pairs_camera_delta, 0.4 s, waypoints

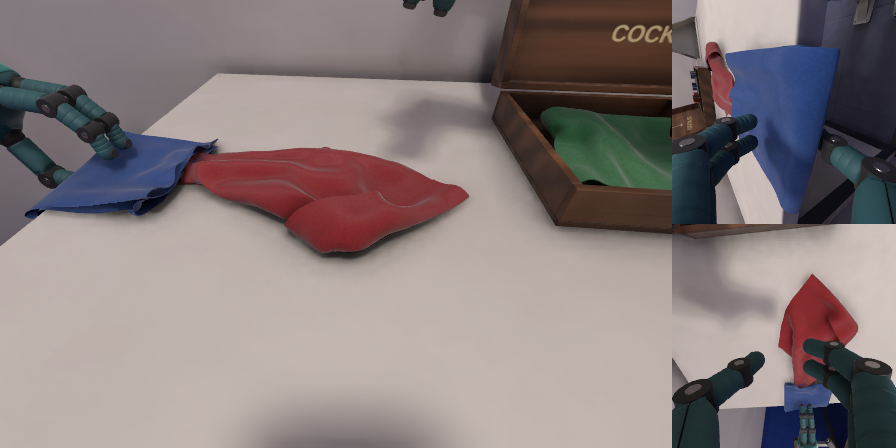R 71 -185 246, -17 72 67, -14 66 -74, 37, tips 0 -28 145, 12 26 146, -12 27 146. L -252 -63 348, 81 50 30, -58 57 58, 51, tips 0 34 145, 12 -34 147, -12 -33 147. Base. Head 6 41. Camera 183, 0 -75 -66

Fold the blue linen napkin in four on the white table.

R: position x=+1 y=+0 z=+0 rotation rx=-0.3 ry=-0.1 rz=-0.5 grip=+1 thumb thumb_x=+0 thumb_y=+0 thumb_z=+0 index index_x=+0 index_y=+0 index_z=+0 middle middle_x=+0 middle_y=+0 middle_z=+0 | L: position x=-4 y=-2 z=-1 grip=-23 thumb thumb_x=+0 thumb_y=-13 thumb_z=-1 index index_x=+0 index_y=+12 index_z=-1 middle middle_x=+0 middle_y=+12 middle_z=-1 | base forward=-1 left=+0 turn_left=+0.0
